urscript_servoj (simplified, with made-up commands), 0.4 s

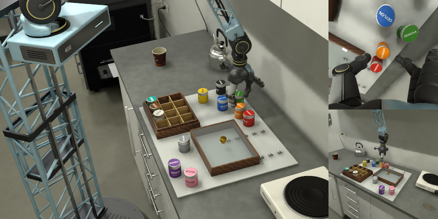R joints -39 75 -3 80 10 24 -40, 632 453 113, 0 3 -100, 35 94 3, 67, tips 0 -46 176, 30 121 160, 0 44 178, -30 125 157. Torso joints 916. Base. Camera 1079 -1110 1204, -39 72 -57, 91 41 -10
servoj([-0.6889, 1.3142, -0.0440, 1.4004, 0.1750, 0.4144, -0.6982])
rq_move(143)
set_thumb([0.000, -0.046, 0.176])
set_index([0.030, 0.121, 0.160])
set_middle([0.000, 0.044, 0.178])
set_ring([-0.030, 0.125, 0.157])
set_torso([0.916])
set_base([0.000, 0.000, 0.0000])

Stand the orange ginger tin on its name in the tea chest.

servoj([-0.6866, 1.3214, -0.0426, 1.3921, 0.1738, 0.4078, -0.6992])
rq_move(142)
set_thumb([0.000, -0.047, 0.176])
set_index([0.030, 0.126, 0.156])
set_middle([0.000, 0.045, 0.178])
set_ring([-0.030, 0.124, 0.157])
